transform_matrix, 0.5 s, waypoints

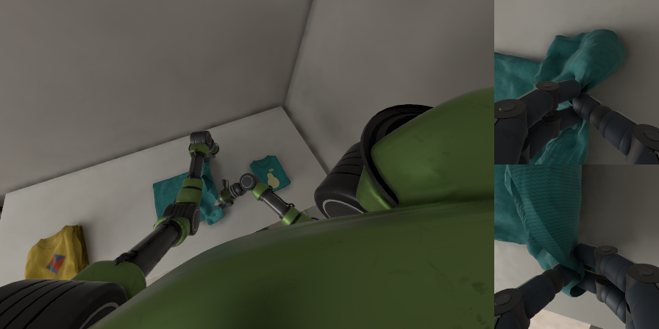R 299 29 93, 0 41 -91, 0 -91 -41, 0, tips 0 -6 146, 12 6 148, -12 5 146. L 579 30 98, 13 41 -90, 1 -91 -42, 0, tips 0 6 145, 12 -6 148, -12 -2 145. Base. Camera 89 -24 940, 39 -17 -90, -39 -92 0
right matrix: 1.000 0.001 -0.003 0.299 0.002 -0.911 0.413 0.029 -0.002 -0.413 -0.911 0.093; gripper: 0.000; thumb: 0.000 -0.006 0.146; index: 0.012 0.006 0.148; middle: -0.012 0.005 0.146
left matrix: 0.991 0.013 0.132 0.579 -0.043 -0.909 0.415 0.030 0.125 -0.417 -0.900 0.098; gripper: 0.000; thumb: 0.000 0.006 0.145; index: 0.012 -0.006 0.148; middle: -0.012 -0.002 0.145
base: 0.000 0.000 0.000

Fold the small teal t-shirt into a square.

right matrix: 1.000 0.002 0.001 0.297 0.001 -0.864 0.504 -0.008 0.002 -0.504 -0.864 0.066; thumb: 0.000 0.022 0.129; index: 0.012 -0.018 0.135; middle: -0.012 -0.015 0.135
left matrix: 0.991 0.013 0.132 0.580 -0.055 -0.865 0.499 -0.009 0.120 -0.501 -0.857 0.067; thumb: 0.000 -0.019 0.130; index: 0.012 0.018 0.135; middle: -0.012 0.015 0.136
